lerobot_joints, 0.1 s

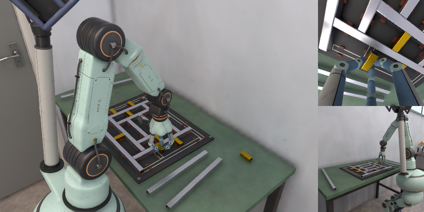R joints -6 1 138 -3 30 10, 284 33 50, 1 0 -100, 100 -2 1, 19, tips 0 -22 148, 12 9 147, -12 9 147. Torso joints 180. Base. Camera -239 -674 844, 49 67 -56, 79 -61 -3
{"j1.pos": -6.3, "j2.pos": 0.5, "j3.pos": 137.7, "j4.pos": -2.7, "j5.pos": 30.5, "j6.pos": 9.6, "grip.pos": 13, "thumb_x.pos": 0.0, "thumb_y.pos": -22.2, "thumb_z.pos": 147.8, "index_x.pos": 12.3, "index_y.pos": 9.2, "index_z.pos": 146.7, "middle_x.pos": -11.9, "middle_y.pos": 8.6, "middle_z.pos": 146.8, "t1.pos": 180.4, "forward.pos": 0.0, "left.pos": 0.0, "turn_left.pos": 0.0}

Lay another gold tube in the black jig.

{"j1.pos": -6.6, "j2.pos": 0.9, "j3.pos": 138.2, "j4.pos": -2.5, "j5.pos": 29.9, "j6.pos": 9.7, "grip.pos": 3, "thumb_x.pos": 0.0, "thumb_y.pos": -10.7, "thumb_z.pos": 143.2, "index_x.pos": 12.0, "index_y.pos": 4.0, "index_z.pos": 145.4, "middle_x.pos": -9.2, "middle_y.pos": 0.7, "middle_z.pos": 144.1, "t1.pos": 180.4, "forward.pos": 0.0, "left.pos": 0.2, "turn_left.pos": 0.0}
